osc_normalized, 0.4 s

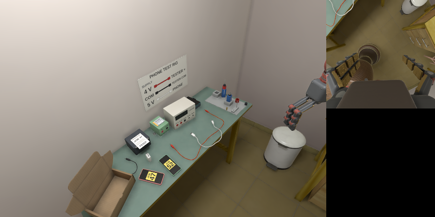R 404 -291 352, 0 0 -100, 0 -100 0, 132. Base. Camera 9 208 844, 78 3 -63, -8 -99 -14

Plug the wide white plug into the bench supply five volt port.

[0.000, -0.004, -0.005, 0.000, 0.000, 0.000, -1.00, 0.106, -0.214, 0.178]
